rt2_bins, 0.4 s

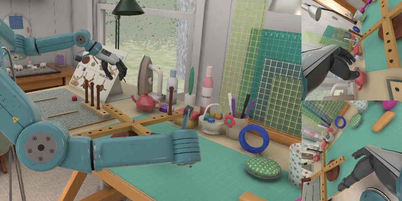R 541 -233 171, -17 96 -22, 77 -1 -64, 96, tips 15 -12 123, 21 106 124, 4 106 125. L 547 373 213, 34 21 -92, -79 59 -16, 34, tips 15 -22 125, 24 -70 125, 6 -71 126. Base. Camera 199 -949 573, 35 88 -32, 94 -35 5

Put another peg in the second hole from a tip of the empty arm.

0 128 128 128 128 128 128 0 128 128 128 128 128 128 128 128 128 87 182 115 125 127 117 166 128 128 128 128 128 128 128 128 128 128 128 128
